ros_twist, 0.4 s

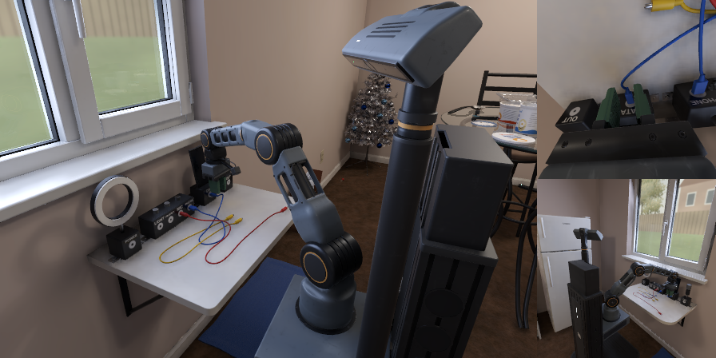R 527 -266 71, -1 -2 -100, 15 99 -2, 24. Base. Camera -34 656 578, 34 -85 -40, -93 -37 1

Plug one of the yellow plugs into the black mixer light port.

twist: {linear: {x: -0.043, y: 0.041, z: 0.035}, angular: {x: -0.21, y: -0.72, z: -0.73}}
gripper: {position: 0.024}
cmd_vel: {linear: {x: 0.000, y: 0.000}, angular: {z: 0.000}}
